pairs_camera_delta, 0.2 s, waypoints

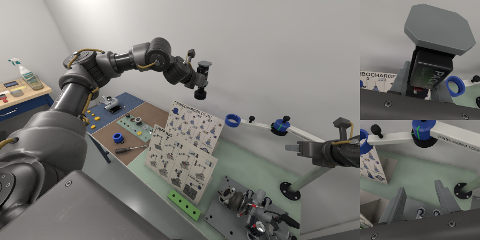R 437 106 488, 9 14 99, 99 9 -10, 50. L 107 -184 632, 58 -6 81, 74 45 -50, 32. Base. Camera 825, 0 -75 -67

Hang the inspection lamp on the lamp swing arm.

R: position x=-6 y=-29 z=+5 rotation rx=+4.5 ry=-3.7 rz=-3.3 | L: position x=+31 y=+13 z=-2 rotation rx=+0.1 ry=+0.0 rz=+0.0 grip=-32 | base forward=+0 left=+0 turn_left=+0.0
